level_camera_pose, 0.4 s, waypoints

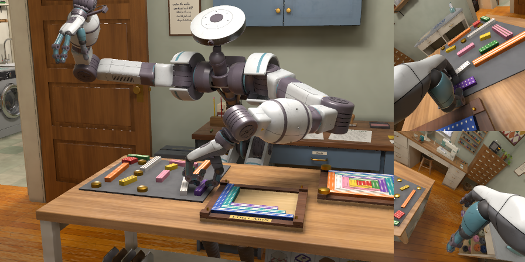R -489 125 1848, 0 100 0, -46 0 -89, 119, tips 21 -14 152, 30 130 154, 6 130 155. L 9 506 1390, -4 100 0, 97 4 -24, 6, tips 24 -38 133, 27 -75 135, 9 -54 91. Base. Camera 1383, 0 23 97, 100 1 0
R378531712500600500454500411119t500500500i500500500m500500500 L502627597496600500597504476006t500500500i500500500m500500500 B500500500

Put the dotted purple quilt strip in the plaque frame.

L502625597496600500597504476000t500494498i501506498m500500495
